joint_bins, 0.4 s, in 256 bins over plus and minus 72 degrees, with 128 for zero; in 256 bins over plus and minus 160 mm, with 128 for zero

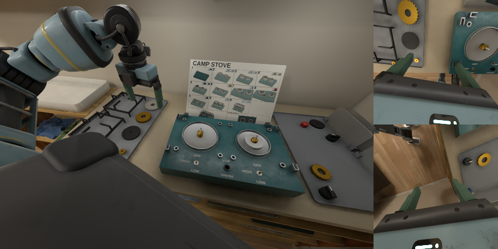R joints 122 71 -75 125 -72 108 -47, 365 -329 221, -1 1 -100, 97 24 -1, 80. L joints 128 71 -84 118 -75 106 -122, 397 356 219, 0 0 -100, 15 -99 0, 106. Torso joints 441. Base. Head 32 46. Camera 163 42 474, 59 36 -72, 52 -85 0

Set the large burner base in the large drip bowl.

128 128 128 128 128 128 128 185 116 127 122 103 113 118 134 246 128 128 128 128 128 128
